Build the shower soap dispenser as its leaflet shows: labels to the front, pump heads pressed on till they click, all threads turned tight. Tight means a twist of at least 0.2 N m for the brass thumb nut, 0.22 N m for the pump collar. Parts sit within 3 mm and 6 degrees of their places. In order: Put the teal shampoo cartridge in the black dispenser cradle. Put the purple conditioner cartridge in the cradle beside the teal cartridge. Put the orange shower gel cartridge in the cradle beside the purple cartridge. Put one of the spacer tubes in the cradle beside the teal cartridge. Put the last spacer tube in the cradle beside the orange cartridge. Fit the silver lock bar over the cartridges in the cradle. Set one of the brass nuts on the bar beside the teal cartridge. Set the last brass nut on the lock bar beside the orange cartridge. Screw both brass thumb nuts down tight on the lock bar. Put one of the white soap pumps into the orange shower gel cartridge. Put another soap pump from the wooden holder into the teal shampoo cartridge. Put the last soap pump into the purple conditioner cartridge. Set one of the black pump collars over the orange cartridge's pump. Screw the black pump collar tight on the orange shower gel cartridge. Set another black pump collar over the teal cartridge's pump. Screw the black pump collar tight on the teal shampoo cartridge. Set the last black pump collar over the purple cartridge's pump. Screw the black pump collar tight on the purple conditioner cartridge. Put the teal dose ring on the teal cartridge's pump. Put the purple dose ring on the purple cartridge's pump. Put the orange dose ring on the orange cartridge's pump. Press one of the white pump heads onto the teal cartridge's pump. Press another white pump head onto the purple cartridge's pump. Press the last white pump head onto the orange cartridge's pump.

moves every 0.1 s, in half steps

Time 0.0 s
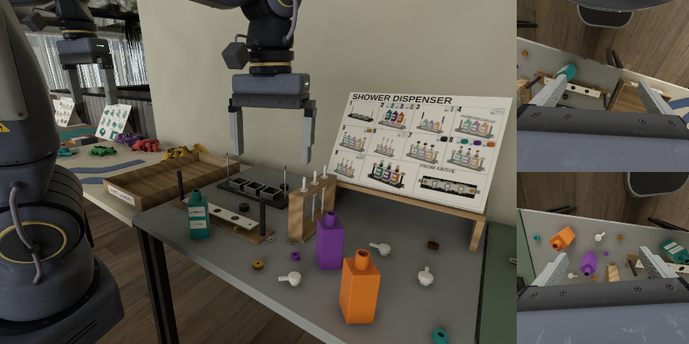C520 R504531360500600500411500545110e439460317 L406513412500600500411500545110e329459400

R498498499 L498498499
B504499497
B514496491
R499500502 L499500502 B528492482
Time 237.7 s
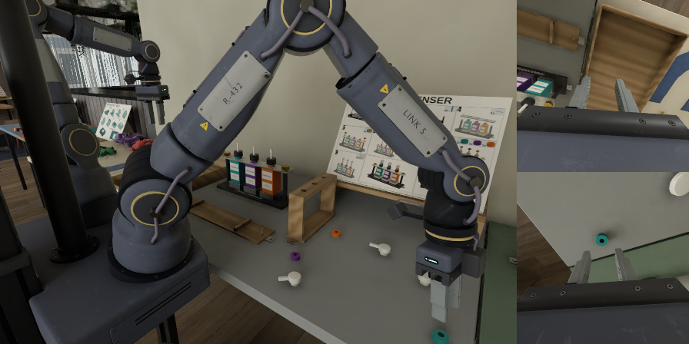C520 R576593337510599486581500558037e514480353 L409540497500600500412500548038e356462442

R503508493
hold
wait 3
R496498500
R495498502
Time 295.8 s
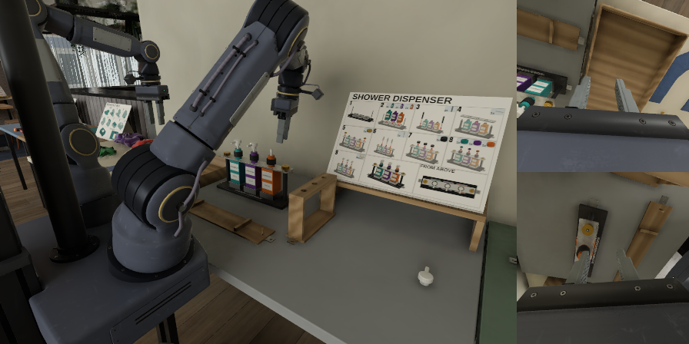C520 R519550460488599505461500408041e507479384 L409540497501600500412500548038e356462442

R563534417499552497500
R564534415497554497500
R564532415497554497500
R567532414497554497500
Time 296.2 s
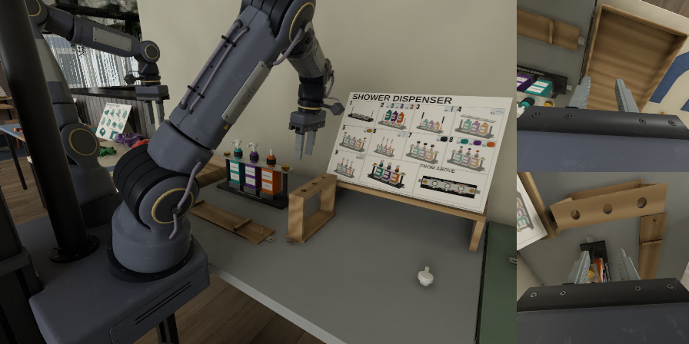C520 R533558442492599507427500431041e507475371 L409540497500600500412500548038e356462442

R565532413497554497500
R565534413496554499500
R564532415496552499500
R564532415496552499500
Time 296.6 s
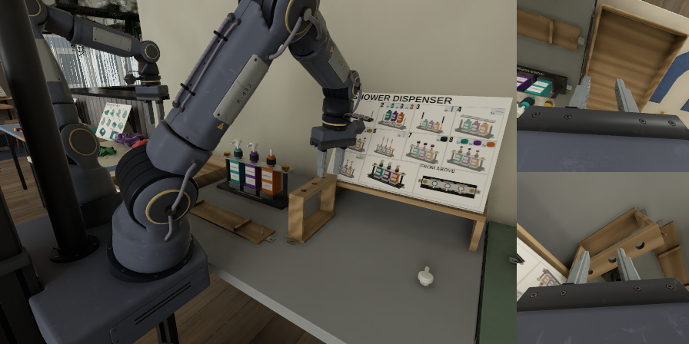C520 R548565424497600507406499466041e507474363 L409540497500600500412500548038e356462442

R564532415496554499500
R562532415496554499500
R565534413496554499500
R564532415496552499500
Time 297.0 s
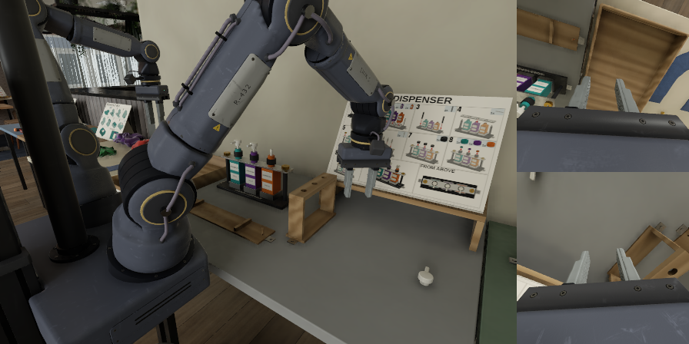C520 R562573405500600505400499506041e509475359 L409540497500600500412500548038e356462442

R565534413496554499500
R562534415496554499500
R563534413496554500500
R562534415497554501500
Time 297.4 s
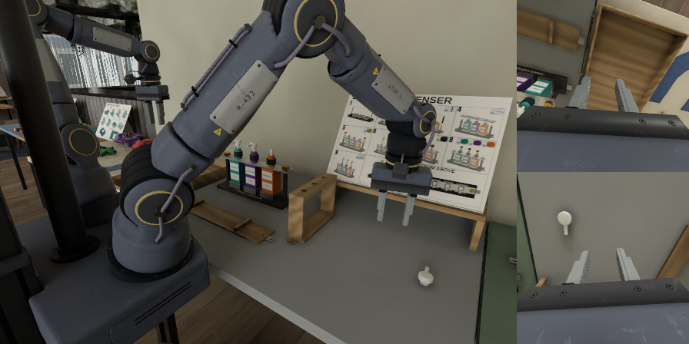C520 R576580387501600502411500546041e514479358 L409540497500600500412500548038e356462442

R559540418497552501500
R555544422497550501500
R542546441497544501500
R526544461497534501500
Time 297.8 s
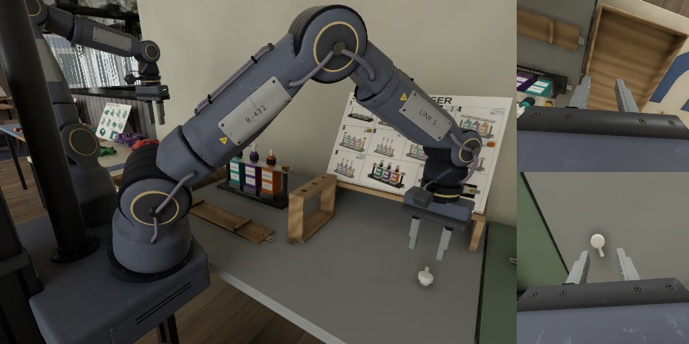C520 R586589373500600501430499572041e522488357 L409540497500600500412500548038e356462442

R512528481498520499500
hold
hold
R497498501
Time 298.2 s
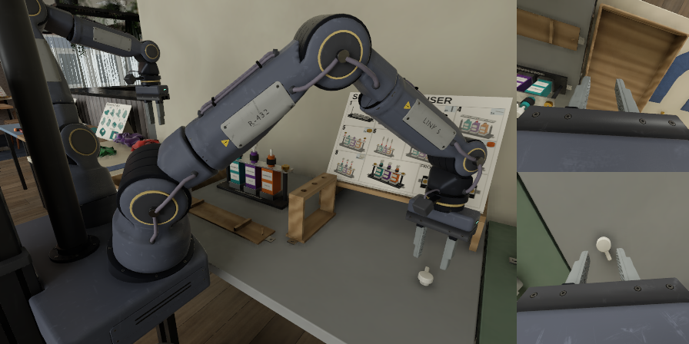C520 R588593371500600500437500578041e524491357 L409540497500600500412500548038e356462442

hold
hold
R497498501
R495498502
hold
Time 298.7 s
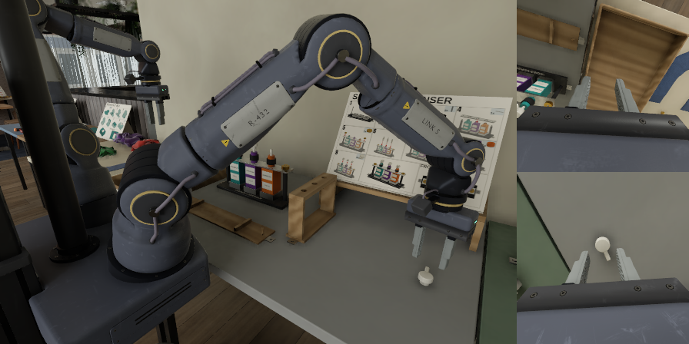C520 R587593371500600500437500578041e524491357 L409540497500600500412500548038e356462442

hold
hold
R501534498500496500500
R501566498500494500500
R499562497
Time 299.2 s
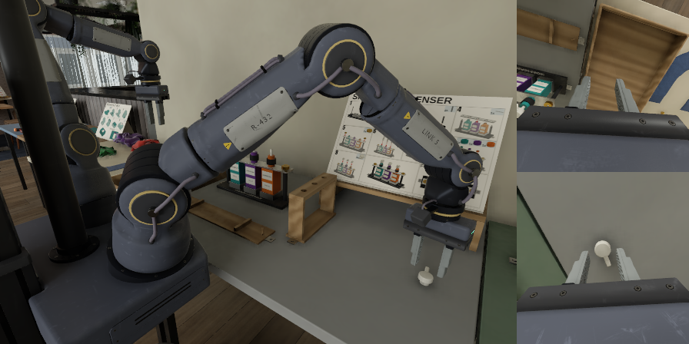C520 R588600371500600500435500576041e527495358 L409540497500600500412500548038e356462442

R498538499
R498518499
hold
hold
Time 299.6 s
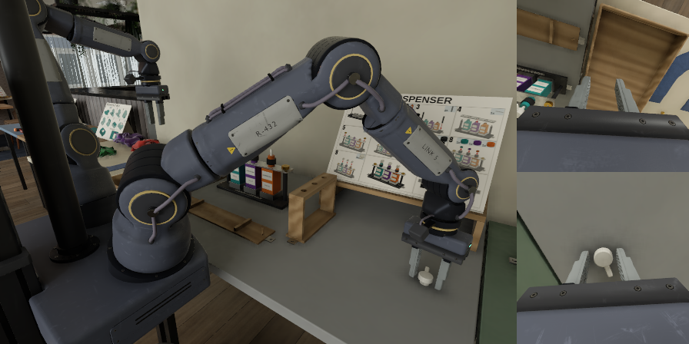C520 R588606371500600500435500576041e528498358 L409540497500600500412500548038e356462442

R498496499500500500475
hold
hold
hold
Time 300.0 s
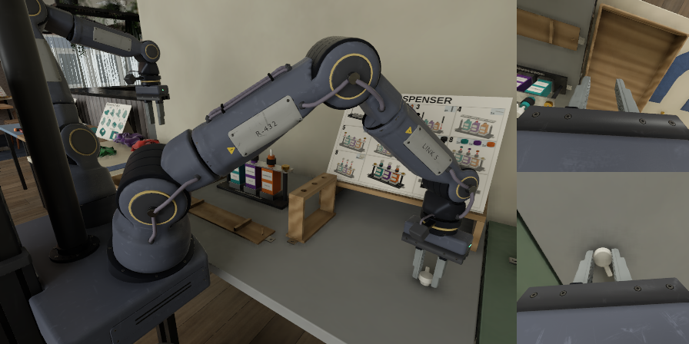C520 R588606371500600500435500576026e528498358 L409540497500600500412500548038e356462442

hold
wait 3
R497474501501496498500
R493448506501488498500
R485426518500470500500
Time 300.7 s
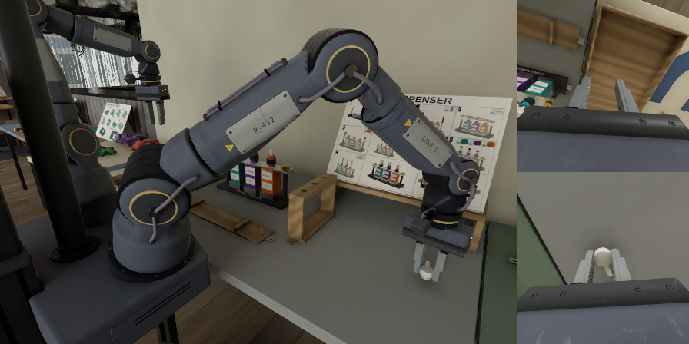C520 R588602371501600500433500574026e526494358 L409540497500600500412500548038e356462442

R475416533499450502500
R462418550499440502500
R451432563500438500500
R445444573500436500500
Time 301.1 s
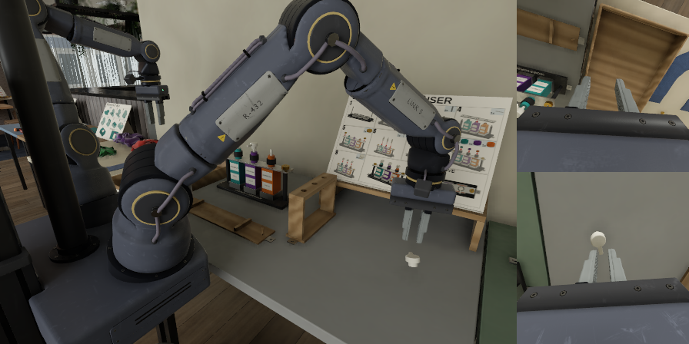C520 R580584382500600500408500539016e518484357 L409540497500600500412500548038e356462442

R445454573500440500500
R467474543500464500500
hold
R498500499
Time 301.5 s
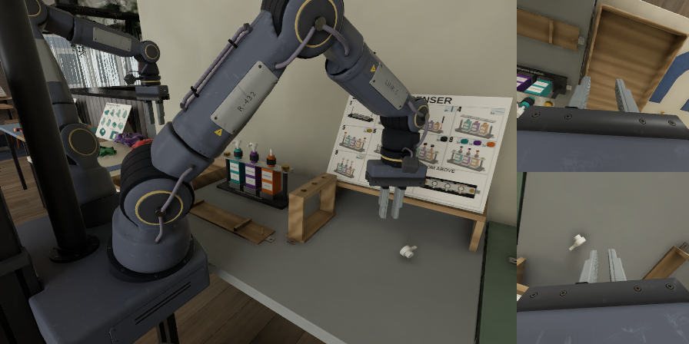C520 R573578392501600500401501511016e514479358 L409540497500600500412500548038e356462442

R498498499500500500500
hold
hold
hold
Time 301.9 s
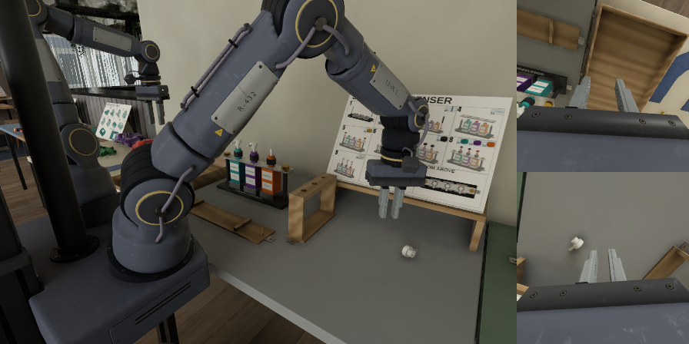C520 R573578392501600500401501511016e514479358 L409540497500600500412500548038e356462442

R516522508500482500484
R533546519500460500500
R546564526500448500500
R551568530500442500500
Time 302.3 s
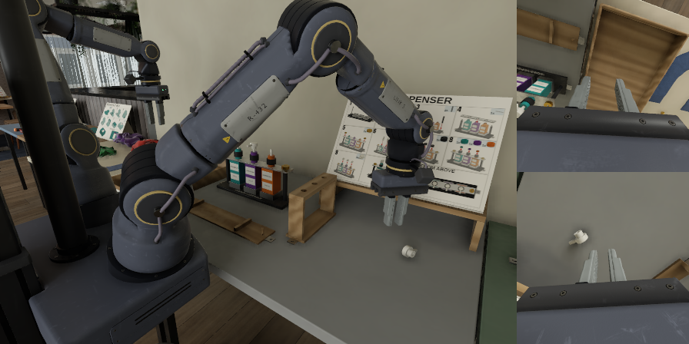C520 R578584395500600500400500492016e521487361 L409540497500600500412500548038e356462442

R545560528502448501500
R535546520502458501500
R518522509501478498500
R503510503
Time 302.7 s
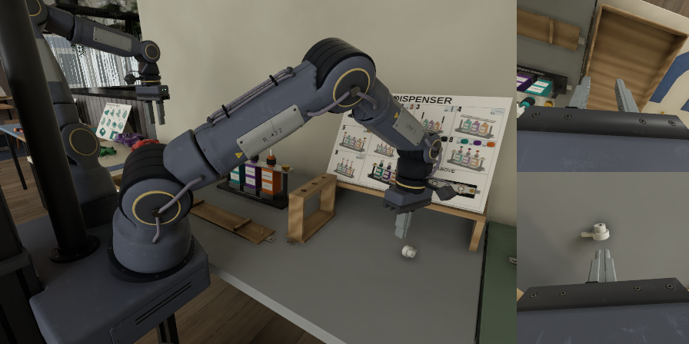C520 R587597400499600500409499458000e529499364 L409540497500600500412500548038e356462441

R498522499
R498540499
R500530500
R501508498
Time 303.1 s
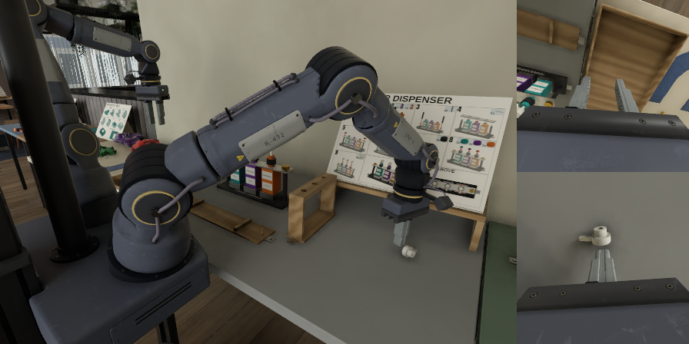C520 R587603400500600500410500457000e530502365 L409540497500600500412500548038e356462442

R502498490
R505496482
R507498481
R506498483
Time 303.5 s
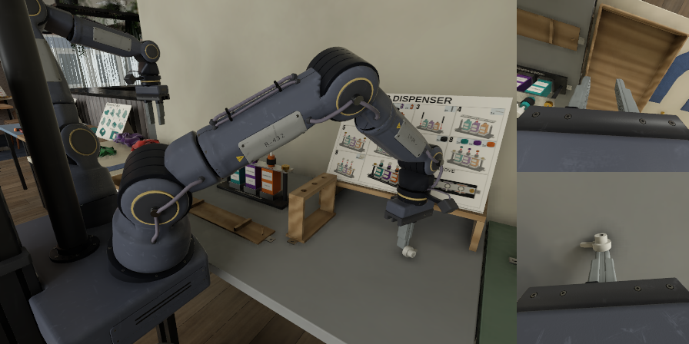C520 R588603398500600500410500457000e531502364 L409540497500600500412500548038e356462442

R507496481
R507494481
R506492483
R506492485
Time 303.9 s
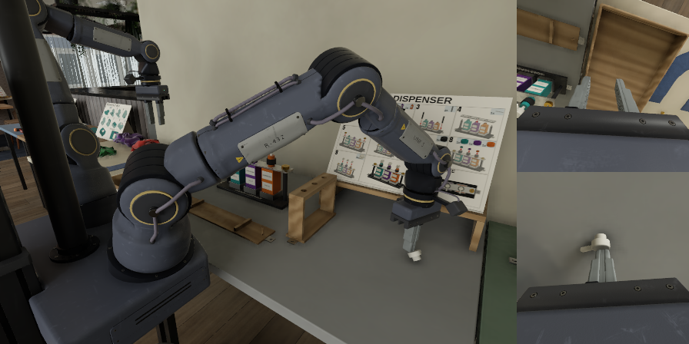C520 R590602394500600500410500457000e531503362 L409540497500600500412500548038e356462442

R506492485
R503494486
hold
R498490499
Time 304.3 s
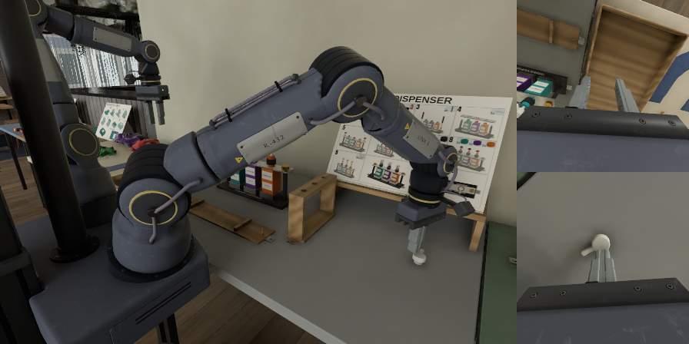C520 R591601391500600500410500457000e531502361 L409540497500600500412500548038e356462442

R495464509
R492436516
R488410519
R488398519500498500500
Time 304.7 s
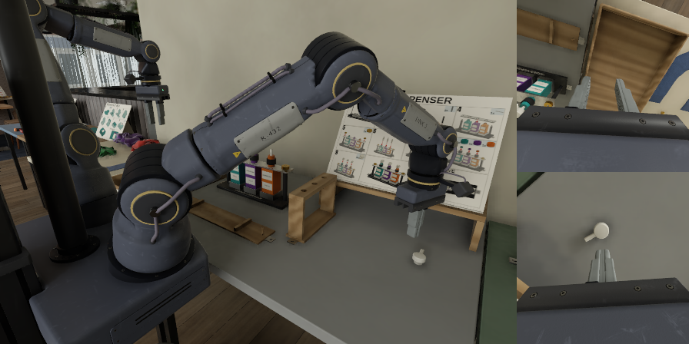C520 R590589394500600500410500457000e527496361 L409540497500600500412500548038e356462442

R492434510
R497476503
hold
R498500499
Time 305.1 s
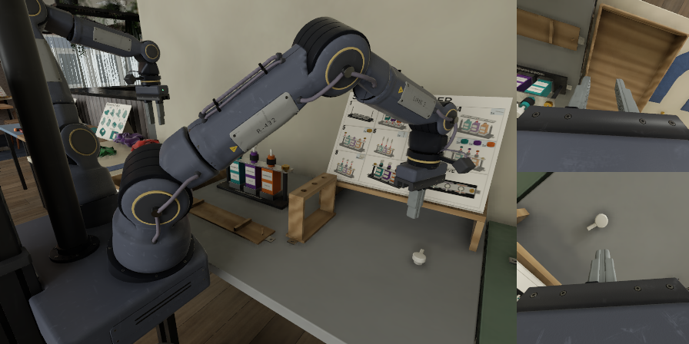C520 R589580395500600500410500457000e525493361 L409540497500600500412500548038e356462442

hold
hold
hold
R497498497
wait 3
R498498499500500500540
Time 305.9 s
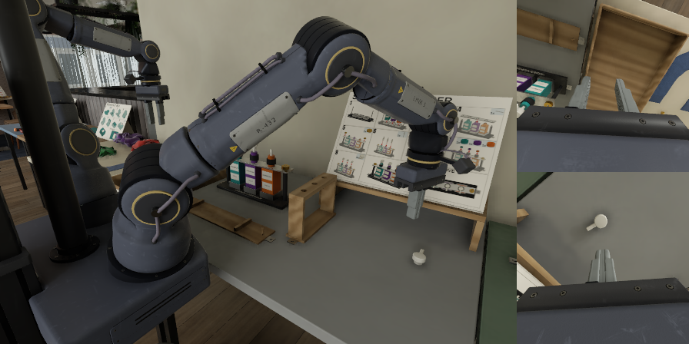C520 R589580395500600500410500457000e525492361 L409540497500600500412500548038e356462442

R498498499500500500540
R498498499500500500540
R498498499500500500535
hold
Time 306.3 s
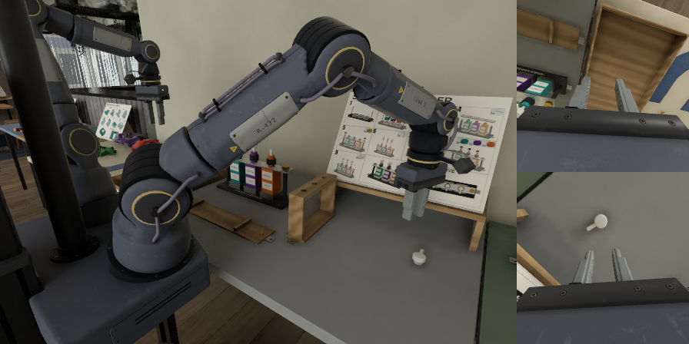C520 R589580395500600500410500457035e525492361 L409540497500600500412500548038e356462442

hold
hold
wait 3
R503504493500522500500
R506512485500544500500
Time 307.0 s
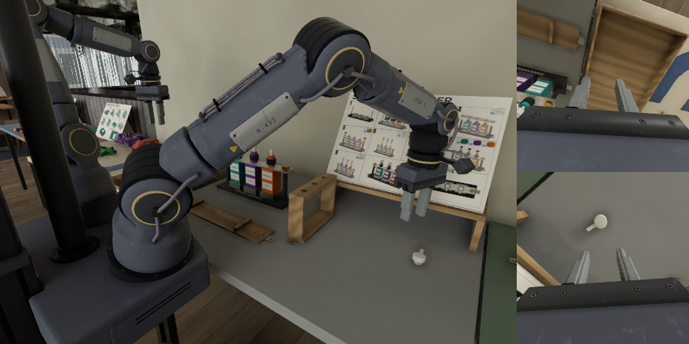C520 R590581395500600500407500462041e525493361 L409540497500600500412500548038e356462442

R508516479500558500500
R509518476501568498500
R511520476501572498500
R508524479500572500500
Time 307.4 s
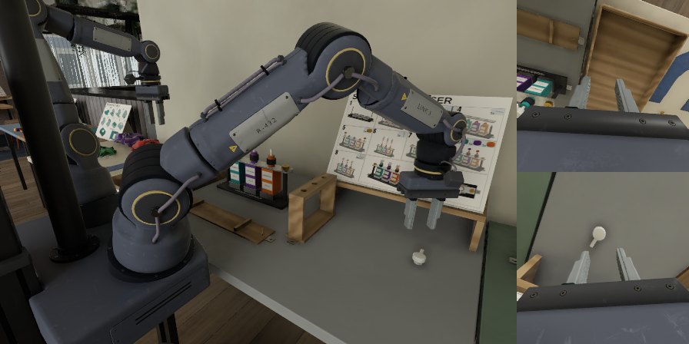C520 R592585390500600500401500511041e526494362 L409540497500600500412500548038e356462442

R506528485500570500500
R504528491500568500500
R500524494500556500500
R499518497500544500500
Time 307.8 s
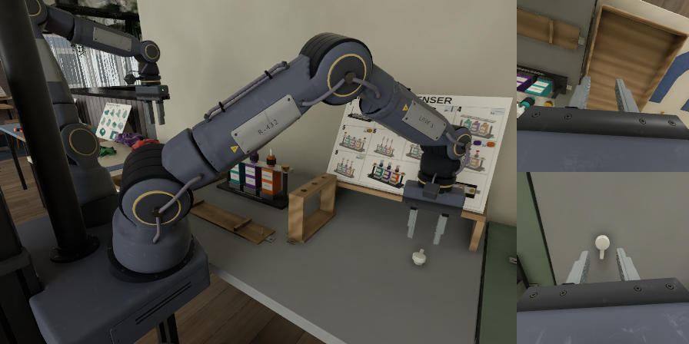C520 R593591388500600500418500557041e527497364 L409540497500600500412500548038e356462442

R498510499500522500500
R498502499500506500500
hold
R498496499
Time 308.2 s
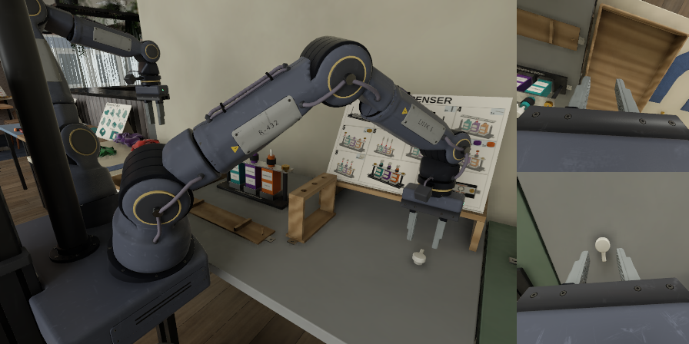C520 R593593388500600500424500565041e528497365 L409540497500600500412500548038e356462442

R498502499
R500534500
R500564500
R500560500
